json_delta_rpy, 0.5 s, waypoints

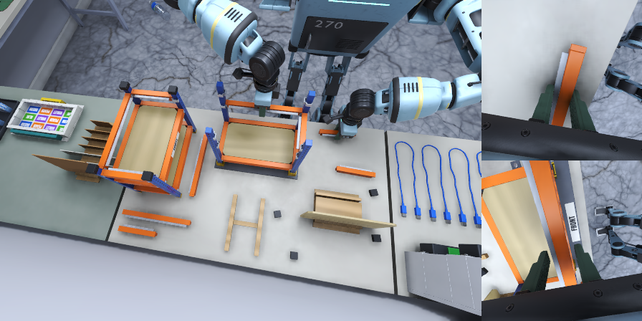R 432 -233 188, 0 0 -100, -100 -2 0, 39. L 397 74 18, 0 0 -100, -100 -6 0, 25. Base. Camera 859 -201 834, -33 -11 -94, -18 98 -5

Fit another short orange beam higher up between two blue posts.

{"right": {"position": {"x": -4.4, "y": -0.3, "z": 61.3}, "rotation": {"roll": -0.1, "pitch": -0.3, "yaw": 0.0}}, "left": {"position": {"x": 0.6, "y": -0.1, "z": 80.1}, "grip": 0.00}, "base": {"forward": 0.0, "left": 0.1, "turn_left": 0.0}}
